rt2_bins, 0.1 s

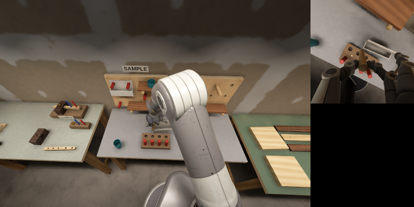R 420 425 243, 13 10 -99, 80 -60 4, 17, tips 0 -20 175, 30 99 175, 0 21 177, -30 96 176. Base. Head 28 50. Camera 8 193 1046, 57 30 -77, 47 -88 0

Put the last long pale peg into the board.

0 139 114 133 135 120 124 250 128 128 128 128 128 128 128 128 128 128 128 128 128 128 128 128 128
